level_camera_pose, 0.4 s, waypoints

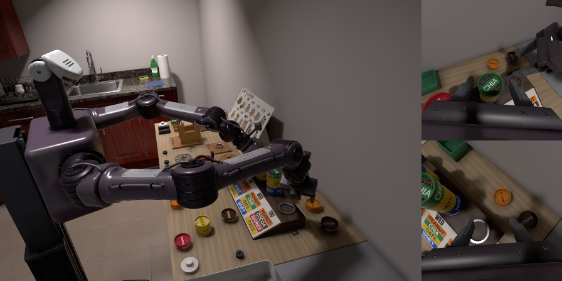R 268 620 750, 25 86 44, 88 0 -48, 71. L 194 560 862, 74 64 -22, -29 1 -96, 71. Base. Camera 735, -3 45 89, 100 7 0
R567655437525586544588500452071 L548640466574564478471501404071 B500500500

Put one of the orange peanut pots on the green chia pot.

L536637468570566473464500407071
